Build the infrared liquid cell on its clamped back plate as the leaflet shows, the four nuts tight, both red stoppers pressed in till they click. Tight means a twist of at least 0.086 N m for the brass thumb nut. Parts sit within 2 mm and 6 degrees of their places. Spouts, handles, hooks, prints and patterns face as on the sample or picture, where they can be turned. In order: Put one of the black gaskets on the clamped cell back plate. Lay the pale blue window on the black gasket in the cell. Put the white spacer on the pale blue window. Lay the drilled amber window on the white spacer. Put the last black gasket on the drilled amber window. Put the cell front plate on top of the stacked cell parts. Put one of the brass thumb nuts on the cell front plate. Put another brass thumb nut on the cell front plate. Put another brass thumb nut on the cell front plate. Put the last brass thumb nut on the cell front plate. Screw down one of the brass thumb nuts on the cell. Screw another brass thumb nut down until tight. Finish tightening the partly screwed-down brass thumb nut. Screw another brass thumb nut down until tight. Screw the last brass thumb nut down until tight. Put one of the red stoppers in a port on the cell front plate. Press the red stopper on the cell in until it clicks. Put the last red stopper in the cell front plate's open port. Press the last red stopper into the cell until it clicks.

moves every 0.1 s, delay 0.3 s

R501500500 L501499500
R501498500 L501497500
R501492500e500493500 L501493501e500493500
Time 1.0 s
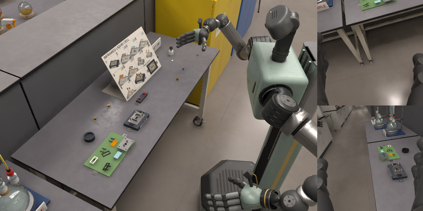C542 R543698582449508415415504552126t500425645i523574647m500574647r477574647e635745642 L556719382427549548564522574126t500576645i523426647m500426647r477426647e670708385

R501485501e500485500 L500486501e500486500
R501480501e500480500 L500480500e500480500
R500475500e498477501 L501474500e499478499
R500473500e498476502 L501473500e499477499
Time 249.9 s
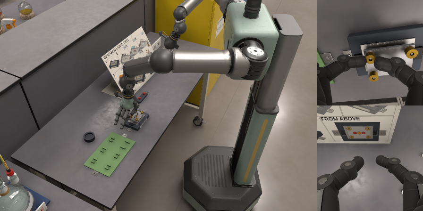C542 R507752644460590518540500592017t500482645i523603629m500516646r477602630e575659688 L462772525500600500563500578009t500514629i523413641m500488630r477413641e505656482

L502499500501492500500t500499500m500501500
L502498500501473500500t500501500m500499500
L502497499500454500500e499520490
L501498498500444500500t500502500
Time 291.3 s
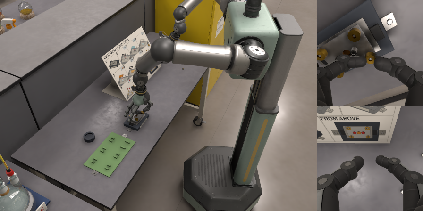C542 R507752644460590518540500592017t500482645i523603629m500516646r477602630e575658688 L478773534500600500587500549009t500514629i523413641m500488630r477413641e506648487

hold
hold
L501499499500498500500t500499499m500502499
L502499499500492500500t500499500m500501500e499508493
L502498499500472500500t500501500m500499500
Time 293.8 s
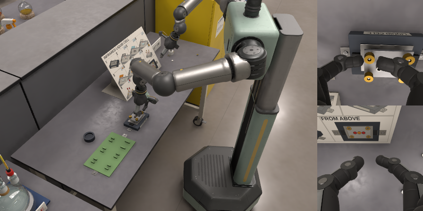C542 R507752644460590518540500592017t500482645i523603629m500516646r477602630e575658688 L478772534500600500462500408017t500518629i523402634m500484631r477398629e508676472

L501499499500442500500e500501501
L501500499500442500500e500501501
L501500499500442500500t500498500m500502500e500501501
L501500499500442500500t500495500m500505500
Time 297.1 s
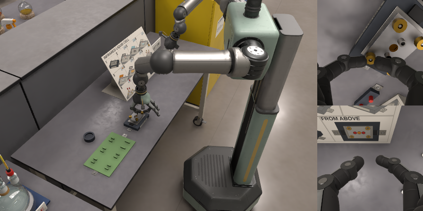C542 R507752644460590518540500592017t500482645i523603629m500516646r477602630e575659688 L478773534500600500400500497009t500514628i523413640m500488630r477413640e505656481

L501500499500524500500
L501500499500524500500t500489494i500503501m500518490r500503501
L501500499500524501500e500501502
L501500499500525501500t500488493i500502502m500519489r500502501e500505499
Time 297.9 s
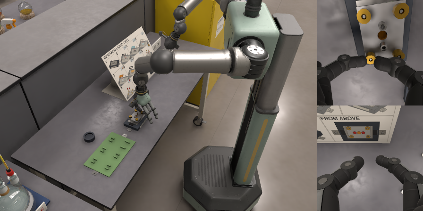C542 R508752644460590518540500592017t500482645i523603629m500516646r477602630e575658688 L478773534500600500424500565008t500514629i523416642m500488631r477417642e505656481

Lt500486490i500502501m500522485r500503502
L501500499501502500500i500502501r500503501
L501500499501509499500
L501500500500517499500e499503501
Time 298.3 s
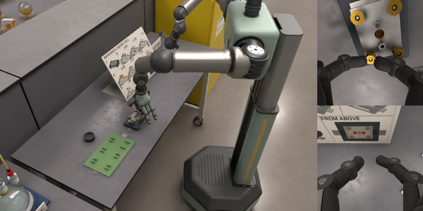C542 R507752644460590518540500592017t500482645i523603629m500516646r477602630e575658688 L478773534499600500430500571008t500514629i523420644m500488631r477419644e505655481

L501500500500521500500
L501500500500522501500e500501503
L501500500500522501500
L501500500500521500500e499506498
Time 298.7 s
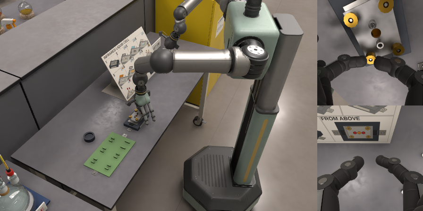C542 R507752644460590518540500592017t500482645i523603629m500516646r477602630e575658688 L478773534501600500446500584008t500514629i523421645m500488631r477422645e505655481

L501500500500513500500
hold
hold
hold
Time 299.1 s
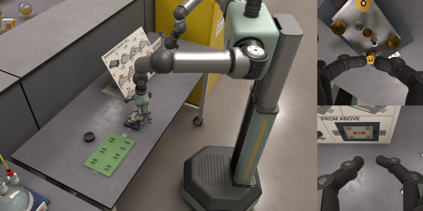C542 R507752644460590518540500592017t500482645i523603629m500516646r477602630e575658688 L478773534500600500470500595008t500514629i523421645m500488631r477422645e505656481

L501500499501499500500t500493496m500512494
L501499499501498500500t500501500m500501500
L501498500500497500500m500499500
L501496500500497500500
L501491500t500502500m500498500
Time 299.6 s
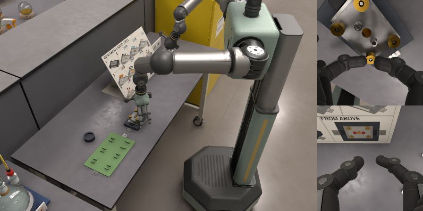C542 R507752644460590518540500592017t500482645i523603629m500516646r477602630e575658688 L478773534500600500471500596008t500514629i523421645m500488631r477422645e505657480

L501486500500500500500
L500480503500501500500t500503500i500490495m500496500r500490495
L499476508500502500500i500484491r500486492
L498480517500502500500i500484490r500483490
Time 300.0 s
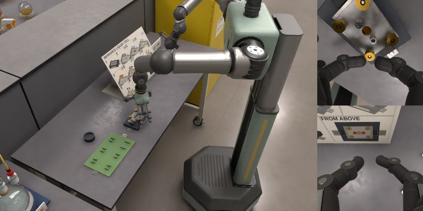C542 R507752644460590518540500592017t500482645i523603629m500516646r477602630e575658688 L478770534500600500468500595011t500516629i523421645m500487631r477422645e505656480

L498488522500502500500i500488491r500485490
L497494520500502500500i500490492r500489492
L498498513r500493494
L500500506
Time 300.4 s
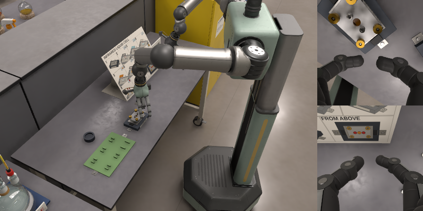C542 R507752644460590518540500592017t500482645i523603629m500516646r477602630e575658688 L477762539500600500471500596016t500518629i523406636m500484631r477407637e506651482

hold
Li500499499r500498499
hold
L501499500
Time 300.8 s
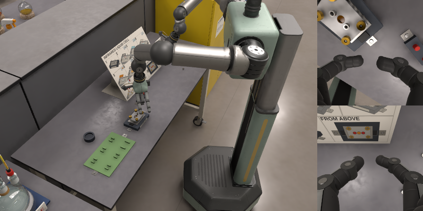C542 R507752644460590518540500592017t500482645i523603629m500516646r477602630e575658688 L476761545500600500472500596017t500518629i523398630m500483631r477399630e505651488

Lt500507507m500494506
Lt500524516m500476515
Lt500543518m500456517
Lt500548511m500450510
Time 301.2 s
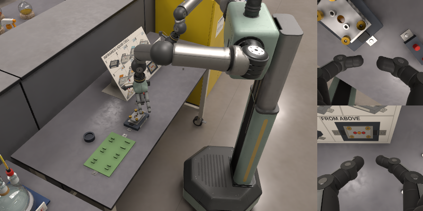C542 R507752644460590518540500592017t500482645i523603629m500516646r477602630e575658688 L476761545500600500472500596017t500518629i523398629m500483631r477397629e505651488

Lt500538502m500465501
Lt500524497m500482497
Lt500511497
hold
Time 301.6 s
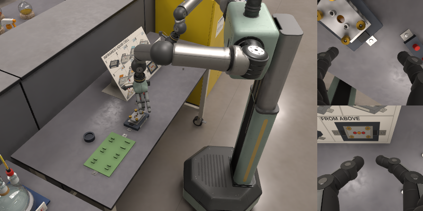C542 R507752644460590518540500592017t500482645i523603629m500516646r477602630e575658688 L476761545500600500472500596105t500559648i523398629m500437649r477397629e505651488

Lt500499500m500501500
L501496499500501500500t500496500m500505500
L501492499500502501500t500492500m500509500
L501491500501503501500t500490500m500511500
L501492502501504501500t500490499m500511499
